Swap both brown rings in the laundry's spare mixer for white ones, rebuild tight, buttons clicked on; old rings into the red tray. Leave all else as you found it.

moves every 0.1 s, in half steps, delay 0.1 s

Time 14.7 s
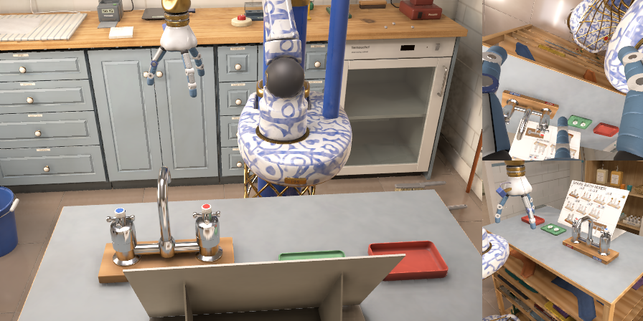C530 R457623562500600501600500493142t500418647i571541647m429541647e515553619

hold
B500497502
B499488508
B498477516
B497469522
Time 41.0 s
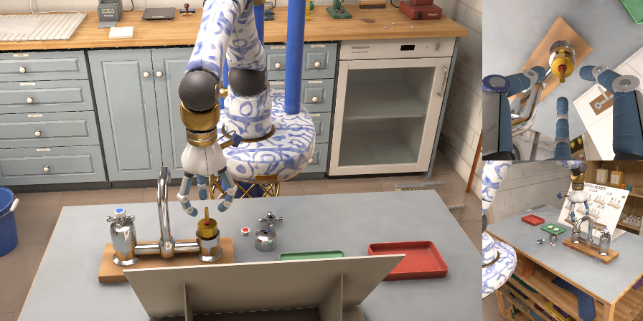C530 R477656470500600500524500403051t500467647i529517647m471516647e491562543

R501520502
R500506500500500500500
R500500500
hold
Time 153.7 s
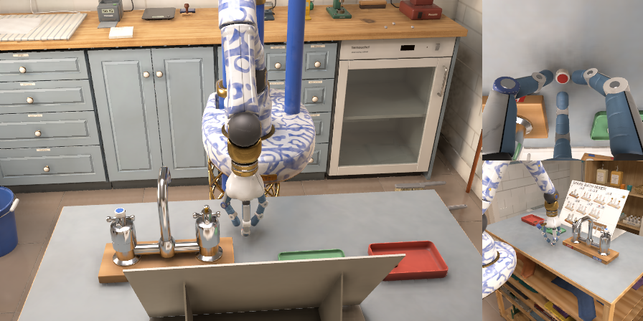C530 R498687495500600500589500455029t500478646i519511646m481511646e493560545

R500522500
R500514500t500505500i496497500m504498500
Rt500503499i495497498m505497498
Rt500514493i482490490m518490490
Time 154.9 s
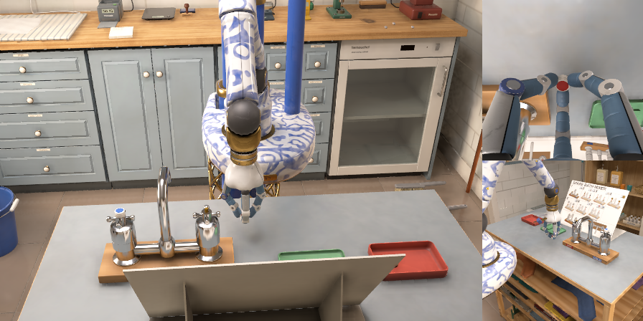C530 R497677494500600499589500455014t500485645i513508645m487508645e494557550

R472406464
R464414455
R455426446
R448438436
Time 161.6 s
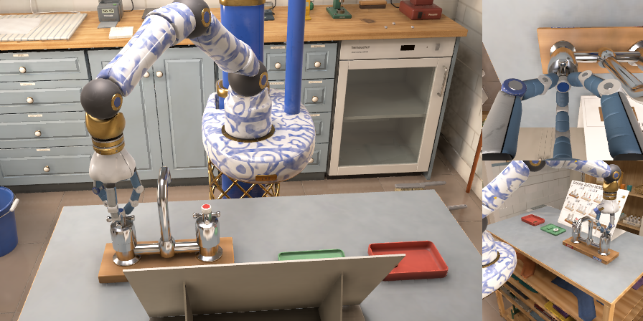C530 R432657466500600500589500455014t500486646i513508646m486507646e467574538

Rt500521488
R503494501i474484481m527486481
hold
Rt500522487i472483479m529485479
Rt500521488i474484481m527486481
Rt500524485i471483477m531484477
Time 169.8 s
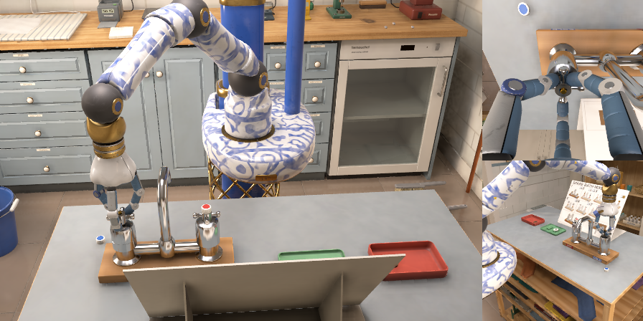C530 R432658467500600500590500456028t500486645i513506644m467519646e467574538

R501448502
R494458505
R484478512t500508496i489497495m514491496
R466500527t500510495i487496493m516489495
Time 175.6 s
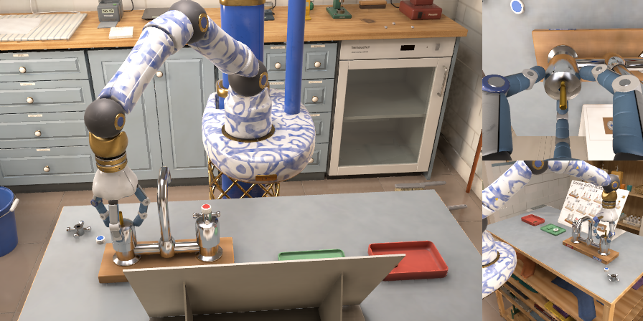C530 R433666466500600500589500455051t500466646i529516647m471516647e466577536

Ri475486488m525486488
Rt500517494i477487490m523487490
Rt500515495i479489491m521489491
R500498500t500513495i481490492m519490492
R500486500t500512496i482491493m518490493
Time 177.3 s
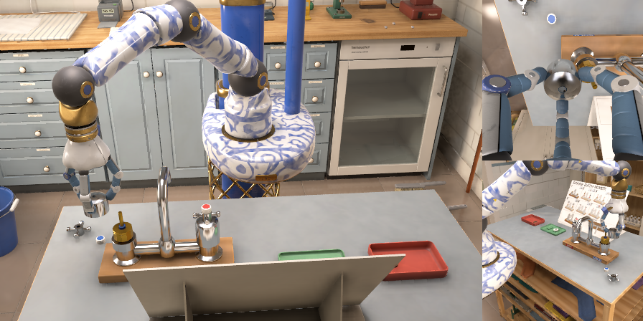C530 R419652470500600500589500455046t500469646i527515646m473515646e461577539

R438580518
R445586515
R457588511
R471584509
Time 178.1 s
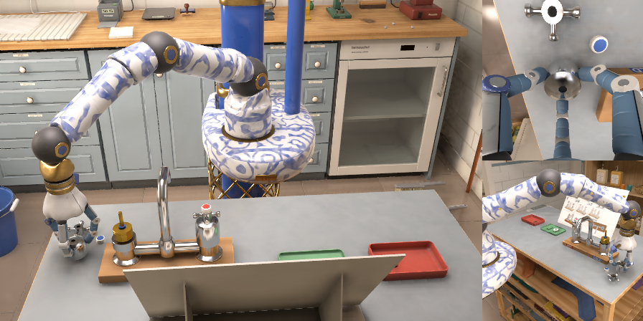C530 R401685475500600500590500455046t500469646i527515646m473515646e448594536

R500504500500498500500t500499500i501500500m499500500
Rt500499500i501500500m499500500
Rt500498500i501501500m499501500
Rt500498500i501501500m499501500
Ri501501500
R500496500
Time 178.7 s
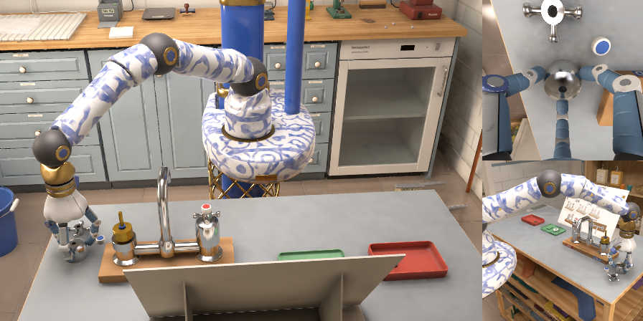C530 R401687475500600500590500456051t500467646i529516646m471516646e448595535

R500482500i502501500m499501500
R503462501t500501501i499500501m500500501
R506434499500508500500t500503500i495497499m505497499
R514414498500516500500t500501500i499499500m501500500
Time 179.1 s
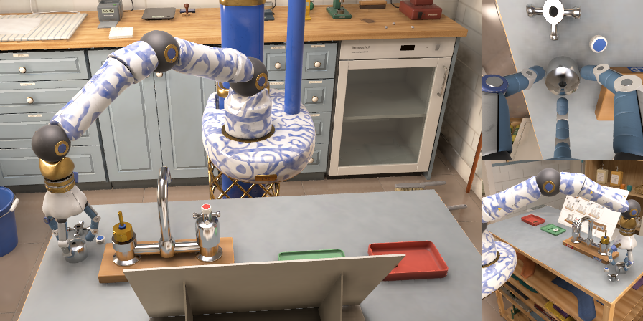C530 R402683475500600500590500456053t500465646i530517646m470517646e449593536

R532406492500522500500
R549408486500526500500
R564416481499526498500
R577426480501526497500
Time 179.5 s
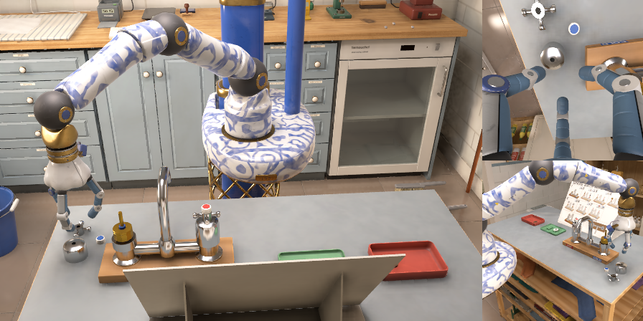C530 R408664474499600500582500442050t500467646i529516646m472517646e455583538

R585442478502528499500
R586456475502526499500
R572480479501520497500
R550506485499514498500
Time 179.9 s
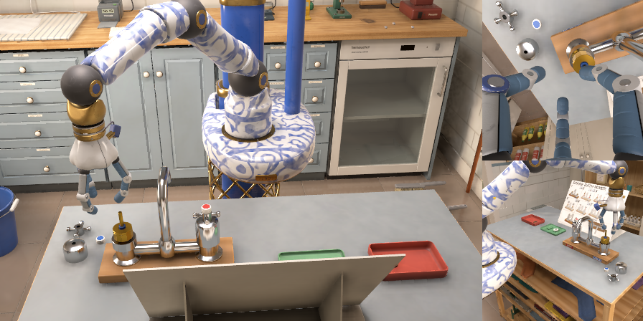C530 R425650468499600500568500427051t500467646i529516646m471517646e466574538

R527530492500508500500
R510548498502504499500
R500550500
R498540501
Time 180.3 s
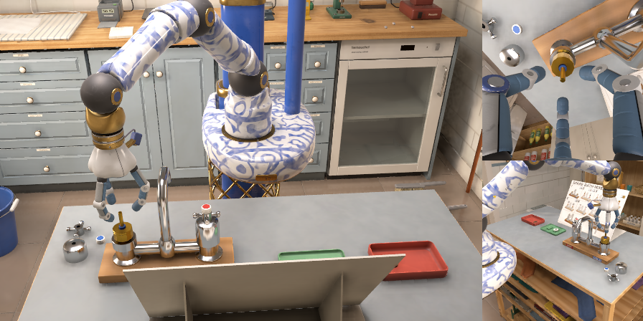C530 R433656466500600500562501422051t500467646i529516646m471517646e469574537

R500522500
hold
hold
hold
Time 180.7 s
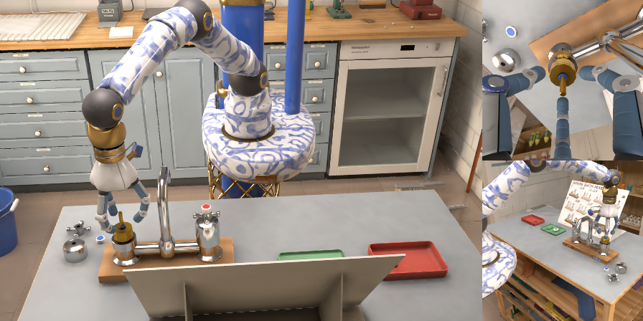C530 R433661466500600500562500422051t500467646i529516646m471517646e468575536

R500514500500488500500
R501528502500476500500t500501500i498499500m502499500
R500534500498476501500t500507500i493496500m507496500
R500532500498482501500t500503500i499500500m501499500
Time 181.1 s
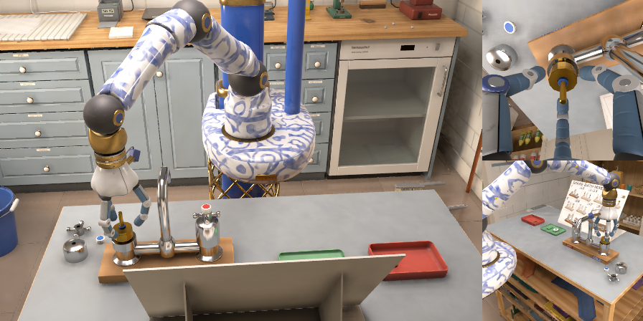C530 R433665466500600500571500430049t500467646i528516646m472516646e468576536

R500518500500490500500t500508498i489494496m511494496
Rt500501500i498499500m501499500
Rt500503501i497499501m503498501
Rt500505499i493496498m507496498
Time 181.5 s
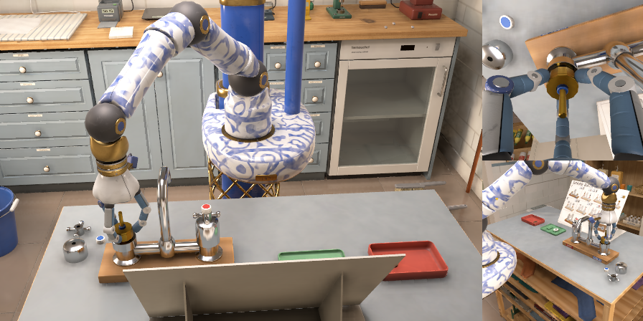C530 R433669466500600500575500434037t500473645i523513645m477513645e467577535

Rt500518493i477487488m523487488
Rt500528485i466480475m535480475
R500500500500498500500t500529483i464480473m536480473
R500500500500488500500t500528484i465480474m535480474
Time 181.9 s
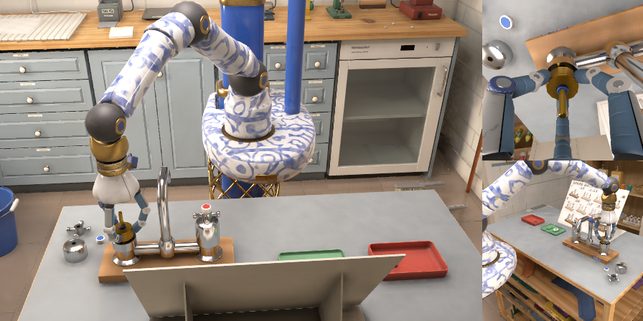C530 R433669466500600500575500434034t500475645i522512645m478512645e467577535

R500498500500478500500
R500498500500474500500t500527485
R500498500500472500500i468478475m536482474
R499498498500472500500
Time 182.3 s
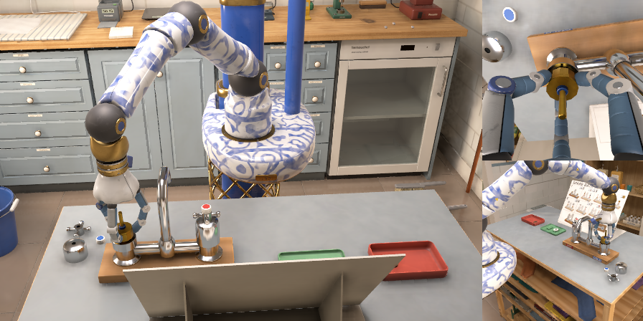C530 R433669467500600500583500445033t500476645i519515645m476510645e466577535

R499498498500470500500i471475476m539486474
R499498498498458501500
R499498498498446501500
R499498498500430500500i471474475m540486473
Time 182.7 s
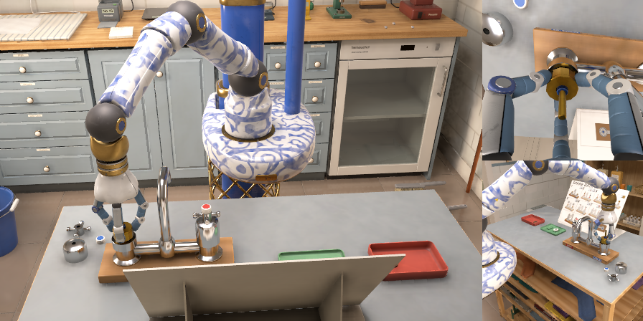C530 R433669467500600500594500466033t500476645i518515645m476510645e465577536

R499498498501418502500
R498498501501414502500
R499498503500414500500i466478474m535482475
R499498503500414500500
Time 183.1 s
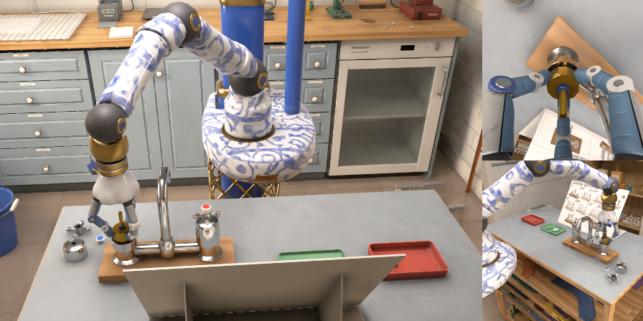C530 R433669466500600500595500531033t500476645i523511645m480514645e461578538

R497498504500420500500t500521490i472483483m527485484
R497498504500452500500t500507497i490493496m510495496
Rt500499500i501500500m500501500
R497498504498508501500t500499500m500501500
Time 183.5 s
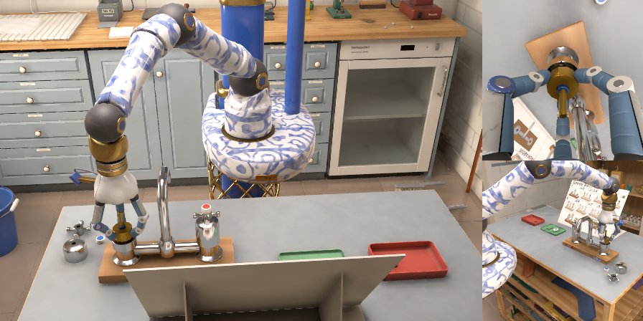C530 R433669466500600500571500571035t500474645i523512645m479513645e458579539

R498498501500524500500t500499500i502500500m500502500
R498500501500554500500
R500500500500582500500m501500499
R501500502500594500500m501498499
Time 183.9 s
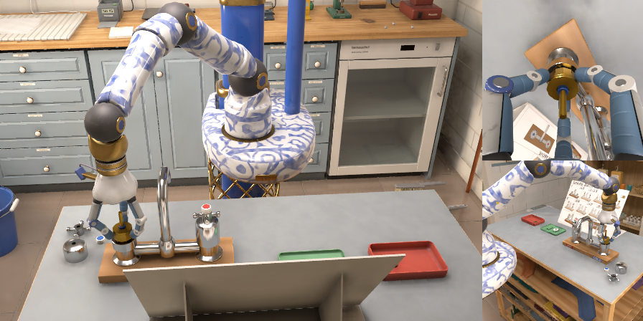C530 R433669466500600500589500546040t500473645i525512646m477517646e459579539

R500500500500596500500
R500500500499596498500m502498499
R500498500499596498500m502497499
R500498500502596499500
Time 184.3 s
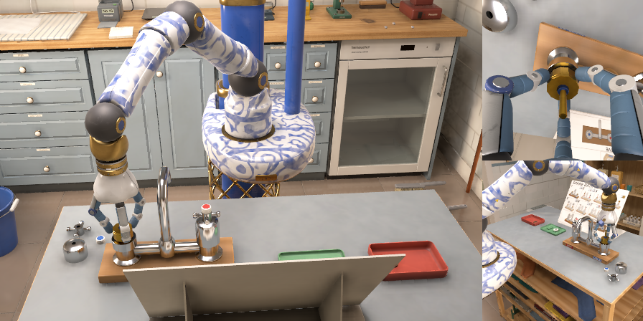C530 R433669467500600499597500475040t500473645i525512646m477516645e463577537

R500500500502590499500t500500501i498501501m497499501
R500500500500560500500t500504499i493498498m504495498
R500500500500526500500t500516494i478489490m520487491
R500500500500508500500t500527487i466482478m533480479
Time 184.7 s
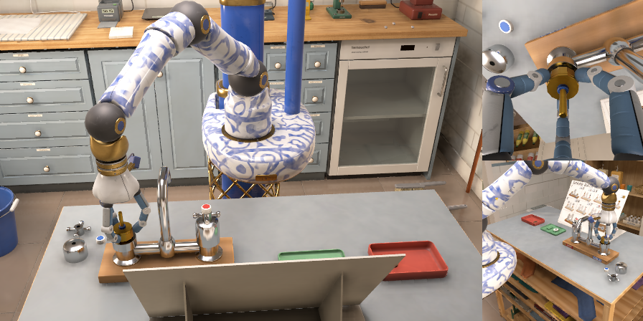C530 R433669466500600500569500428037t500474646i523513646m477514645e467577535

R500500500500502500500t500525487i467482478
Rt500522489i470485482m528483483
Rt500519491i474487485m524485486
R500498500500492500500t500516493i477488488m521487489
R500498500500458500500t500515493i478489488m520487489
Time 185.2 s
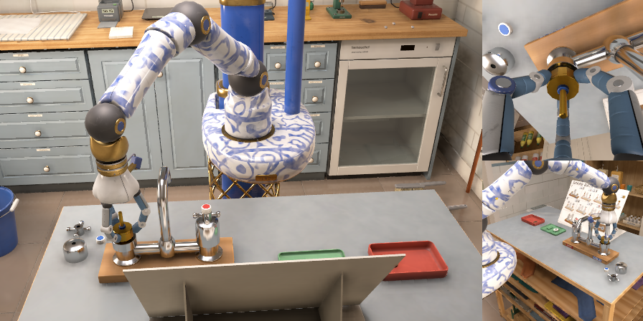C530 R433669466500600500568500427034t500476645i522511645m479513645e467577535

R500498500500422500500t500515494i479489489m520488490
R498498501500406500500t500514494i480489490
R498498501500400500500m519489491
R498498501499400503500i481489490
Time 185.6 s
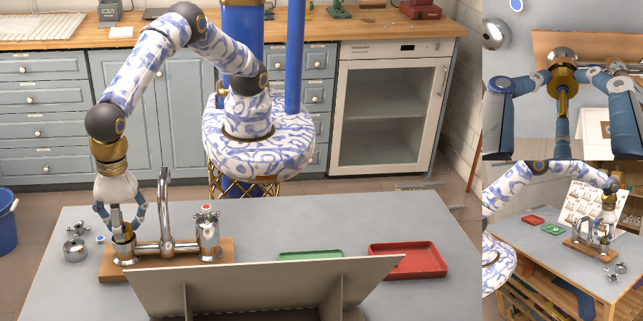C530 R433669466500600500595500468034t500475645i522512645m478513645e464578536

R499498503499400503500m519490491
R499498503500402500500t500513495i482490491
R498498501500402500500m519490491
R498498501501402502500
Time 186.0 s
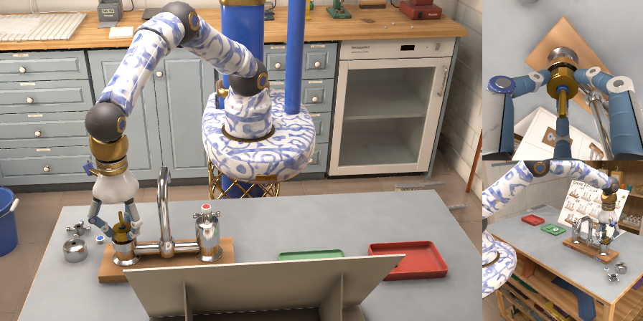C530 R433669466500600500594500534034t500475645i522512645m478513645e460578539

R499498503501408502500t500510496i487492494m514493494
R498500501500444500500t500503498i495497498m505498498
R498500501500490500500t500499500i501500500m500501500
R501500502500546500500t500499500i501501500m500501500
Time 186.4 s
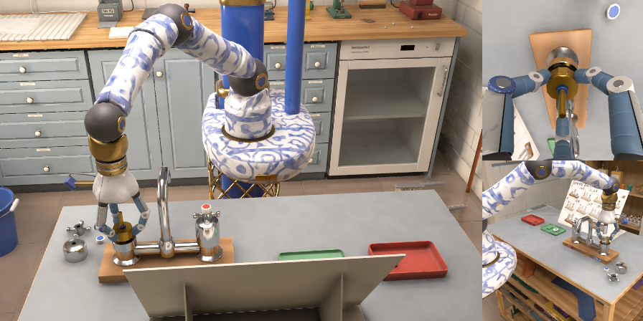C530 R433669466500600500549500587035t500474645i522512645m477513645e456580540

R501500502500588500500t500499500i502501500m499501500
R500500500500606500500
R500498500500608500500
R500498500500606500500
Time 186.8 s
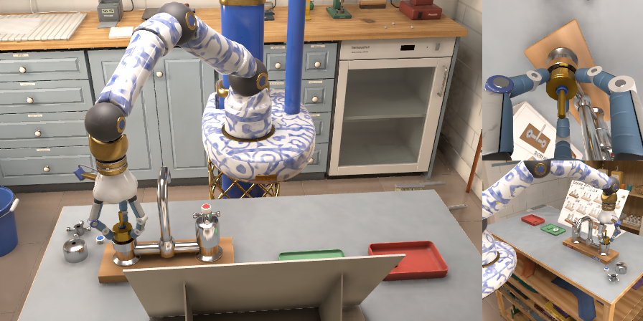C530 R433669467500600500587500549040t500472646i524513646m475515646e459578539

R502500499499606498500
R502500499499606498500m501498499
R500500500500608500500i501501500m501499500
R500500500502606499500
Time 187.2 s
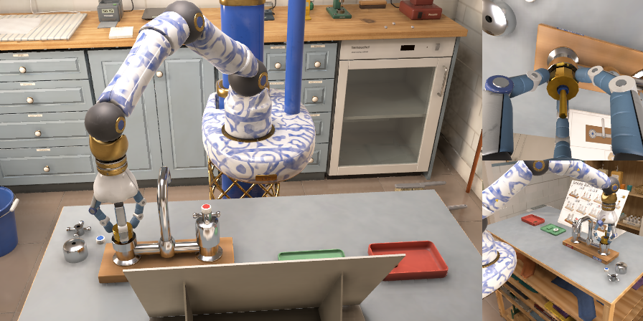C530 R433669467500600500595500469040t500472645i524513646m475514646e464577537

R500500500501598497500t500500501i499500501m500500501
R500500500500566500500t500503500i495498499m505498499
R500498500500528500500t500516494i479488490m520489490
R502500499500500500500t500527486i467481478m533481479
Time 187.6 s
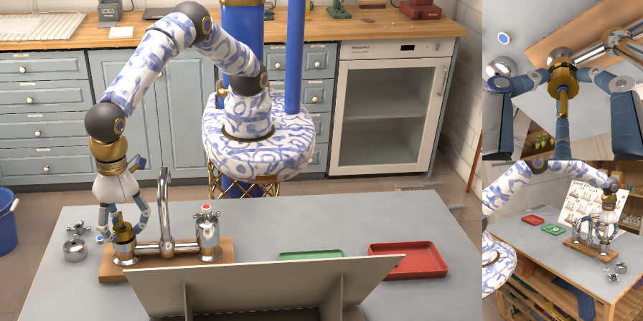C530 R433669467500600500554500416039t500473646i524514646m476514646e468577534

R500500500500478500500
R500498500500442500500t500522489i472484483m528484483
R500498500500410500500t500519491i475485486m526486486
R500496500498398501500t500518492i476486487m525487487
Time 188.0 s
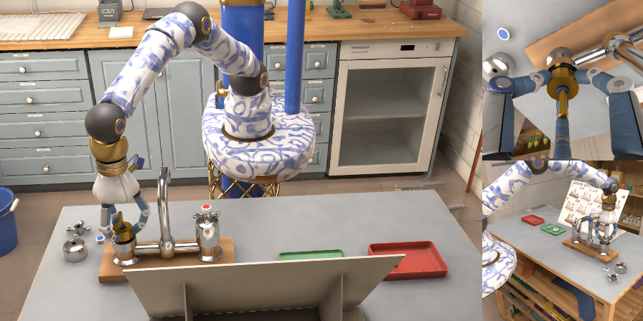C530 R433669467500600500569500428034t500476645i521512645m478512645e467577535

R500498500498394501500i477486487m524487487
R500498500501394502500t500517493i477487488m523487488
R500498500501396502500t500516493i478487489
R499498503500396500500i479488489m522488489
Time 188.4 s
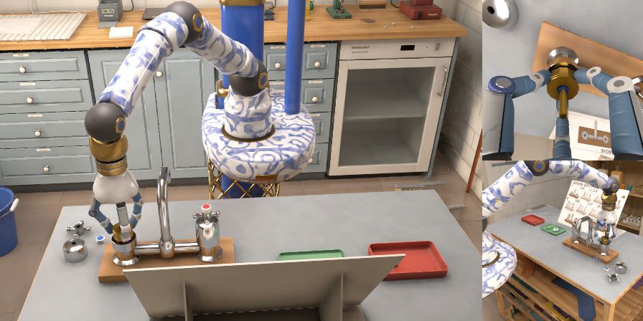C530 R433669466500600500600500499034t500475645i522512645m478512645e462578537

R499498503500394500500t500516493i480488489m521489489
R498498501498394501500t500515493i481489490m521490490
R499498503498402501500t500511495i486491493m516492493
R499498503501440502500t500504499i495497498m506497498
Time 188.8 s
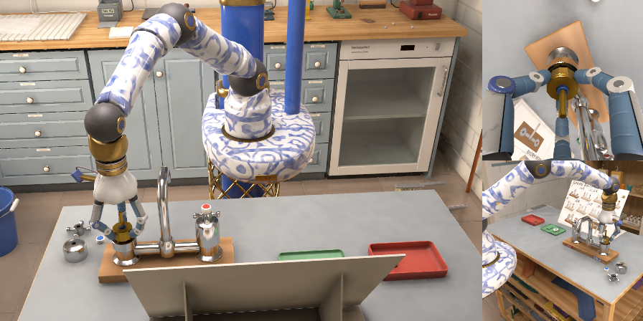C530 R433669466500600500570500572034t500475645i521512645m477512645e458579540

R498498501501490502500t500499500i500501500m499500500
R500498500500546500500i501501500m499501500
R501500502499588498500t500499500i501501500m499501500
R500500500499606498500i501501500
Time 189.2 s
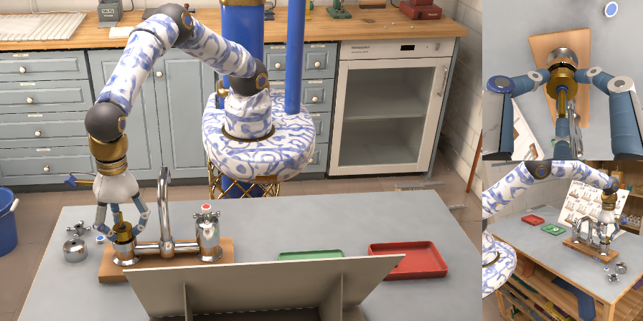C530 R433668466500600500561500579038t500473646i523513645m475513646e457579540

R500498500500610500500
R502500499500610500500
R502500499500608500500
R500500500499608498500
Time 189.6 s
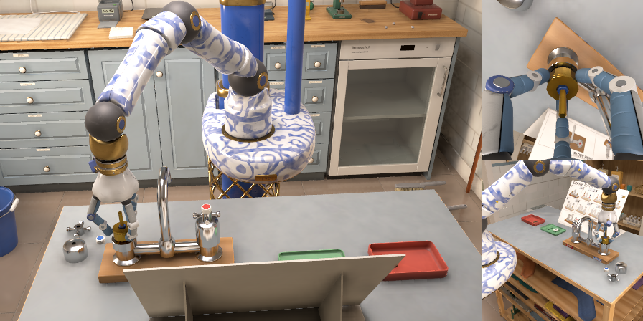C530 R433669467500600500600500508040t500472646i524514646m474514646e462577538

R500500500499608498500
R500500500501608497500
R502500499502602499500t500501501i502501501m501500501
R500500500500566500500t500501500i498499500m503499500
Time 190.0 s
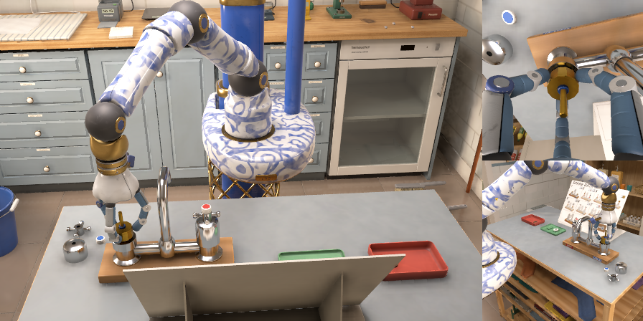C530 R433669467500600499580500440040t500472646i524514646m475514646e466577535

R500498500500528500500t500514495i482490493m518491493
R500498500500500500500t500525488i469482482m531483482
R500500500500478500500t500526487i468482480m532482480
R500498500500442500500t500521490i474485484m527485484
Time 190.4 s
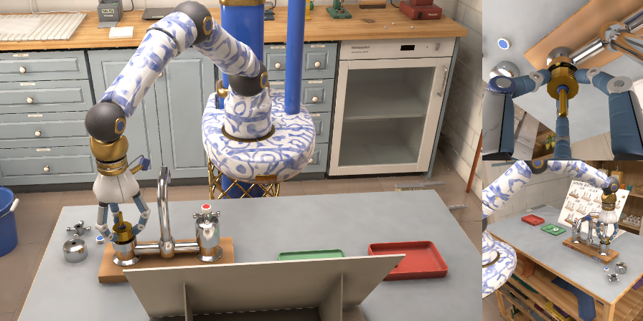C530 R433669466500600500551500414034t500475645i522513645m478512645e468577534

R500498500500408500500t500518492i478487488m523488488
R500498500500394500500t500515494i481488490m520490490
R500498500501392502500t500513495i483489492m518491492
R498498501499394503500t500512496i485490493m516492493
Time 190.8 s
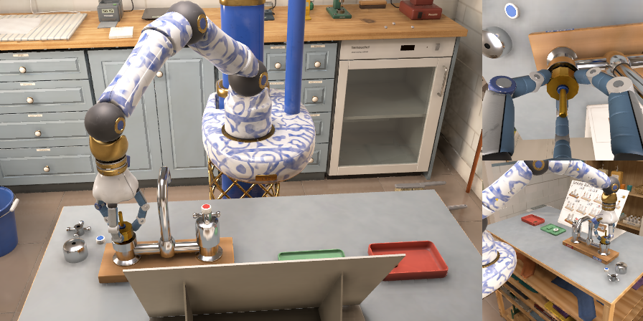C530 R433669466500600500591500458034t500475645i521513645m478512645e465577536

R499498503498394501500t500511495i486491493m515492493
R499498503500394500500t500510496i487492494m514493494
R498500501501394502500t500509497i489493495m512494495
R498500501501394502500m512495495
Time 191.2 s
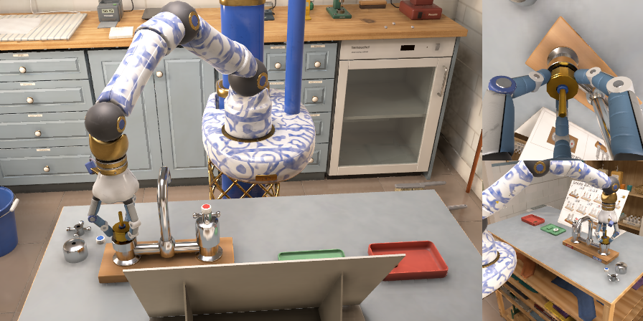C530 R433668466500600500596500528035t500475646i522513646m477512646e460578539

R499498503500400500500t500507498i492495497m509496497
R498498501500438500500t500503499i497498499m504499499
R498500501500490500500t500500499i501500500m500501500
R501500502500546500500t500499500i501500500m500501500
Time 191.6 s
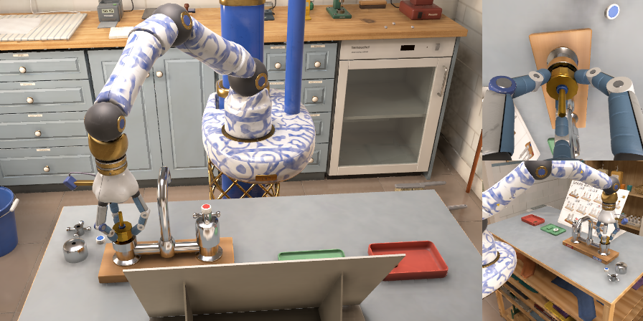C530 R433668466500600500549500587036t500474646i521513646m476512646e456580540

R501500502500588500500t500498500i502501500m499501500
R500500500500606500500t500498500i502501500
R500498500499608498500i502501500
R500498500499608498500
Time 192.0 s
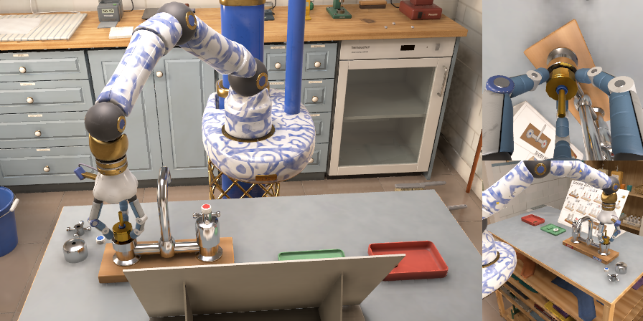C530 R433668467500600500588500548041t500472646i523514646m474514646e459578539

R502500499500608500500
R502500499500608500500
R500500500499608498500
R500500500501608497500i501501500m500501500
